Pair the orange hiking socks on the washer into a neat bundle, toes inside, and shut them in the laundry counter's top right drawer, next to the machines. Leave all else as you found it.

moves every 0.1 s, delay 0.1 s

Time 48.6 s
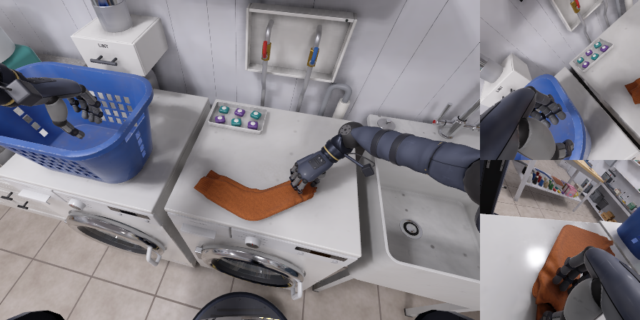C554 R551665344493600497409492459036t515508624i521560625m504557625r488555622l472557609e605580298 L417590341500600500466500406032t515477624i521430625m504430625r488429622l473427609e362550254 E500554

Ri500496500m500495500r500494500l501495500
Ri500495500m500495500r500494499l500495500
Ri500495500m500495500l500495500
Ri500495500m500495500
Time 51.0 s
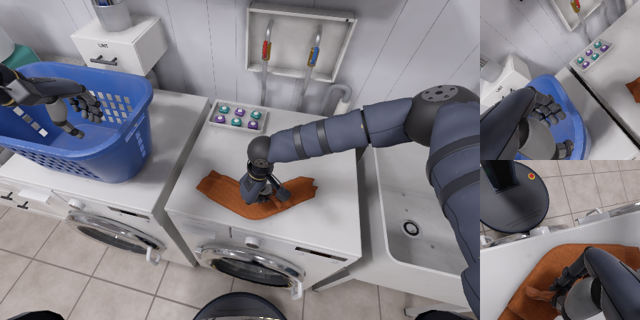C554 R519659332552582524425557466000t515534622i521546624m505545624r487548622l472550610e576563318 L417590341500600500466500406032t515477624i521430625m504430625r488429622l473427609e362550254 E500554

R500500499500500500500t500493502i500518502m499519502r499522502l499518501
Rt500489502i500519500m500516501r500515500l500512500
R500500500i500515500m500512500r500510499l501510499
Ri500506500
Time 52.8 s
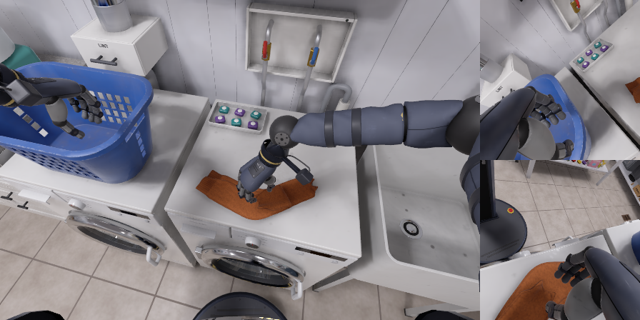C554 R516647330520597509411522460040t515520624i521574626m504574625r487575621l472577610e593563311 L417590341500600500466500406032t515477624i521430625m504430625r488429622l473427609e362550254 E500554

R525505509493500515500
R524506509493500515500
R523505508493500514500
R521505507494500513500
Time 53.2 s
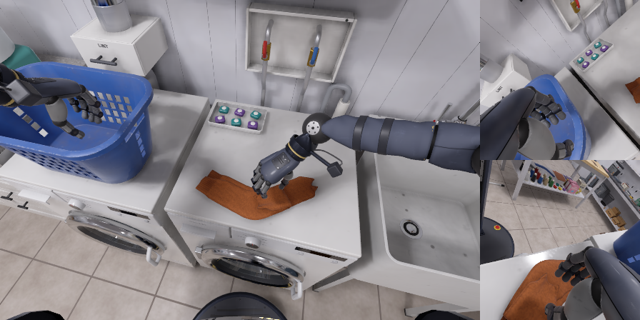C554 R525648333497600499409497459043t515518624i521575626m504576625r487576621l472577609e604571302 L417590341500600500466500406032t515477624i521430625m504430625r488429622l473427609e362550254 E500554

R516504506495500511500
R511503504497500507500
R505501501499500503500
Re500498501
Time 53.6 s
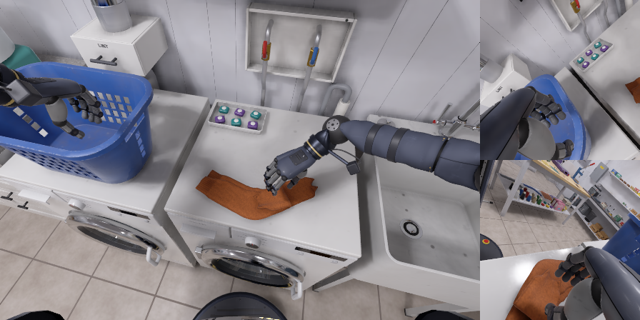C554 R531650335481598492411479460043t515518624i521575626m504576625r487576621l472577609e607577297 L417590341500600500466500406032t515477624i521430625m504430625r488429622l473427609e361550254 E500554

R500500500
R500500500500500500500
R500500500
R501500501t500497500i500503500m500503500r500503500l500503500
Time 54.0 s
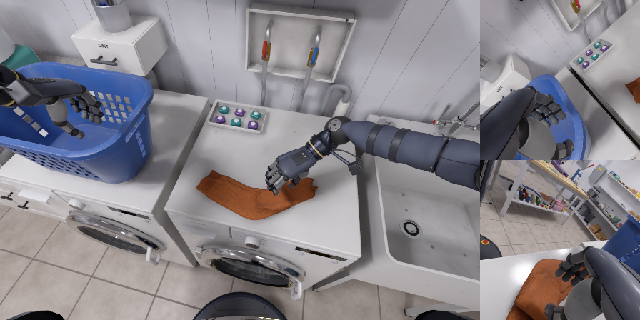C554 R532650335481598492411479460043t515518624i521575626m504576625r487576621l472577609e607577298 L417590341500600500466500406032t515477624i521430625m504430625r488429622l473427609e362550254 E500554

R507502504500500499500
R514505507501499497500
R525509512502499495500
R534511517503499494500
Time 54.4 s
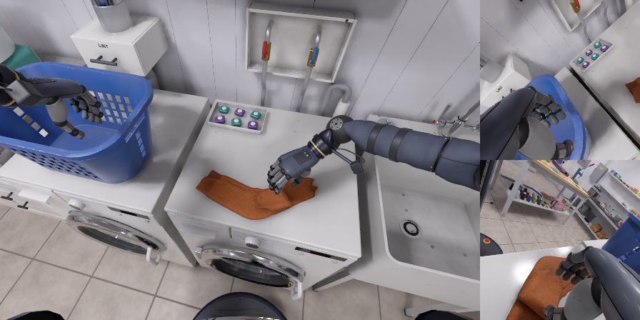C554 R536651337483598492411482459048t515516624i521578626m504579625r487578621l472580610e607577298 L417590341500600500466500406032t515477624i521430625m504430625r488429622l473427609e362550254 E500554

R539512519503499494500e499497503
R538513519503499494500e498496503
R531515516503500494500
R523516512502500495500
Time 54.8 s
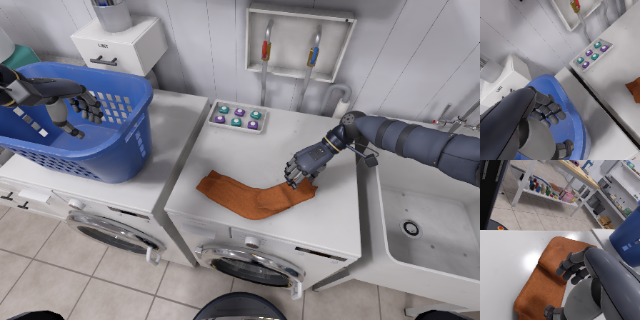C554 R552657346492600496410491457048t515515624i521578626m504579625r487578621l472580610e606576298 L417590341500600500466500406032t515477624i521430625m504430625r488429622l473427609e362550254 E500554

R512518506
R504519502
R501516500
R500510500t500505500i500495500m500496500r500496500l500497500
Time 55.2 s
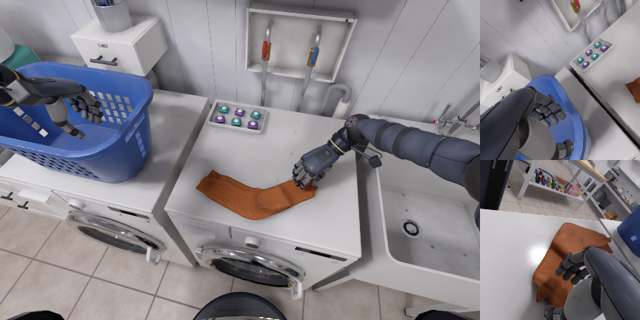C554 R557664348495600497410494457048t515515624i521578626m504579625r487578621l472580610e603580299 L417590341500600500466500406032t515477624i521430625m504430625r488429622l473427609e362550254 E500554

R499505499t500506500m500495500r500495500l500496500
R498503498t500505500i500495500m500495500
R496503498t500505500i500494500m500495500r500496500l500496500
R496503498i500494500m500495500r500496500l500496500
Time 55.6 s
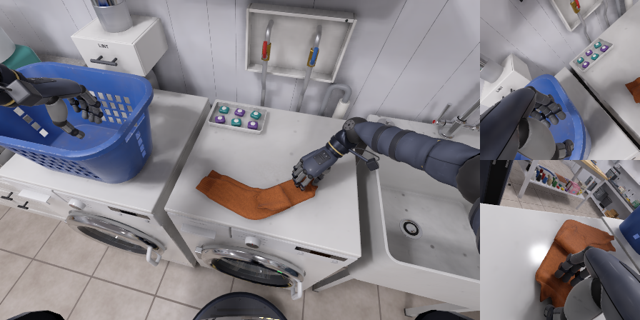C554 R557666348496600498410495457042t515516624i521573626m504574625r487574621l472576610e603581300 L417590341500600500466500406032t515477624i521430625m504430625r488429622l473427609e362550254 E500554

R496503498t500505500i500494500m500495500r500496500l500496500
R496503497t500501500i500494500m500495500r500496500l500495500
R496503497i500494500m500495500r500496500l500495500
R496503497i500494500m500495500r500496500l501495500
